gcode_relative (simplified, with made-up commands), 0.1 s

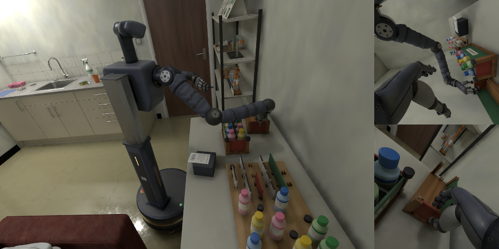R 304 -691 888, 7 0 -100, 95 30 7, 28, tips 15 25 124, 24 68 125, 6 68 125, -10 39 62, -22 40 56. L 387 -332 1074, -4 -96 -28, 98 1 -18, 96, tips 15 12 123, 21 -106 124, 4 -106 125, -13 -107 122, -28 -104 102. Base. Camera -756 -765 1572, 73 42 -54, 42 -90 -13

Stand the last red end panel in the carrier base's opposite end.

T1 G91 G1 X-0.8 Y-0.6 Z14.0 A0.0 B0.0 C0.0 S28.6
T1 M100 (ring) 0.6 0.4 1.4
